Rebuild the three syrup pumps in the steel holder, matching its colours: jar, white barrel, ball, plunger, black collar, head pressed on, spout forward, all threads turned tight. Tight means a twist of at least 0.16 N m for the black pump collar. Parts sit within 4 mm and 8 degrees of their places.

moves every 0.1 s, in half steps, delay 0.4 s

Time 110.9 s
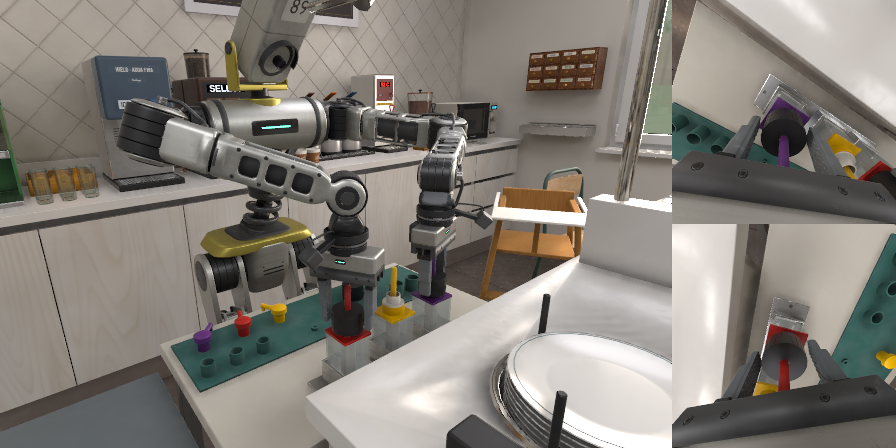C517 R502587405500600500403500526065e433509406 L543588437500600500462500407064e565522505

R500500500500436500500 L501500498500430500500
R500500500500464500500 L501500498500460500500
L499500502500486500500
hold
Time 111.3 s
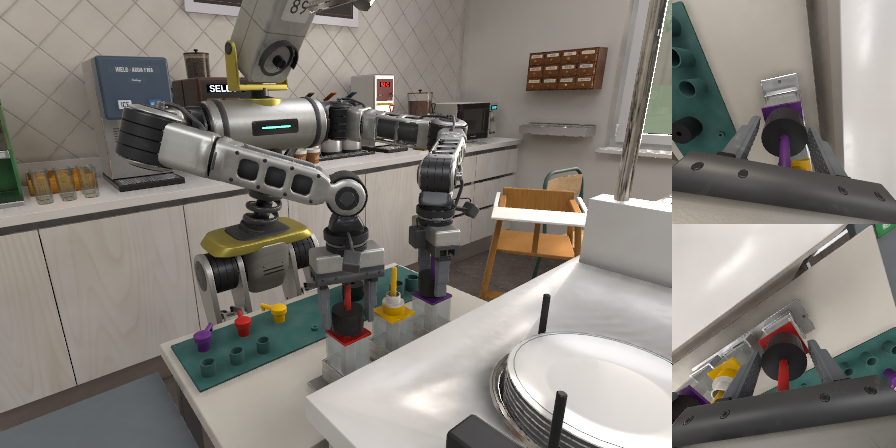C517 R502587405501600500413501450065e432511406 L543588437500600500544500410064e565523505

L500500500
R500500500500500500481 L501500498500500500481
hold
hold
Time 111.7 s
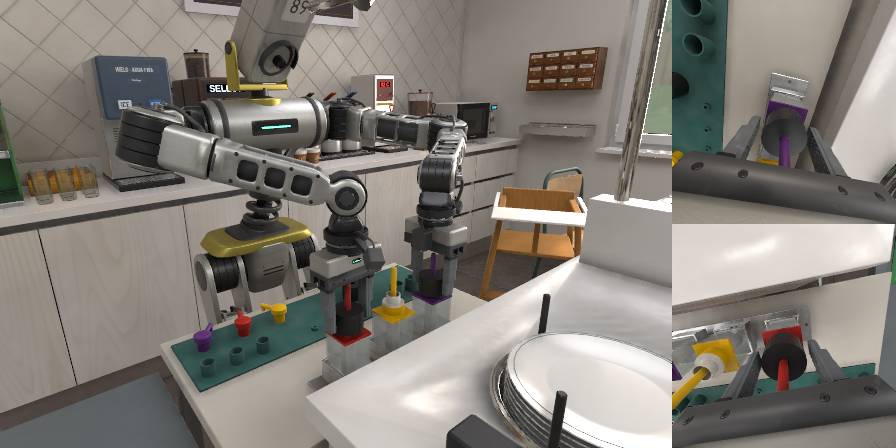C517 R502587405501600500422501437065e432511406 L543588437500600500559500420064e565523505

hold
R500500500500504500500 L500500500500506500500
R500500500500524500494 L500502500500528500500
R500500500500548500500e509492502 L500502500500554500500
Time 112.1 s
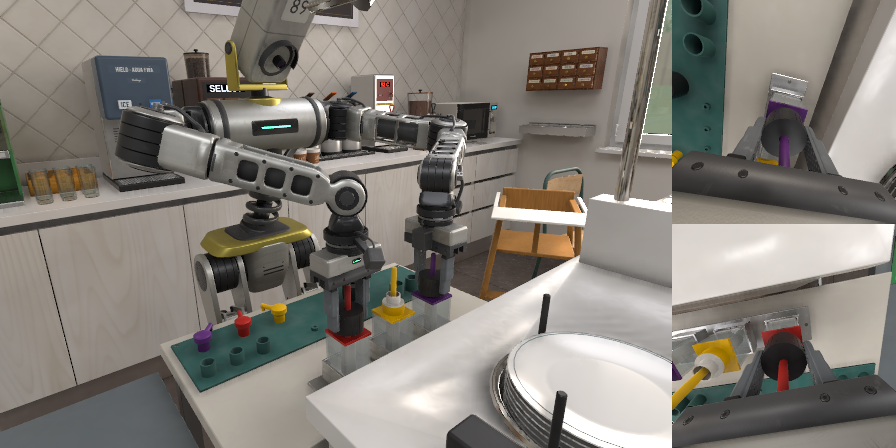C517 R502587405501600500422501437051e432511406 L543588437500600500560500420051e565523505

R500500500500574500500 L500502500500580500500
R500500500500590500500 L500502500500598500500
R500502500500598500500 L500502500500606500500e502490501
R501502498502600501500 L500502500500606500500
